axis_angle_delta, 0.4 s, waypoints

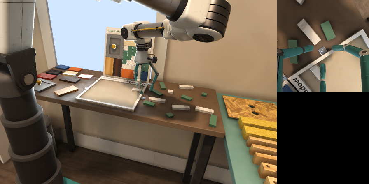R 452 -287 56, -1 -11 -99, -49 87 -9, 56, tips 0 -34 199, 29 17 199, -30 17 199. Base. Camera -345 -524 477, 84 28 -47, 34 -94 5

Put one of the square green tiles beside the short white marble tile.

position: -5.9 -9.4 -0.3; rotation: 0.63 -0.28 -0.73 7.9; gripper: 4.4; thumb: 0.0 0.6 0.0; index: -0.7 -0.4 -0.1; middle: 0.7 -0.5 -0.1
base: 0.0 0.0 0.0
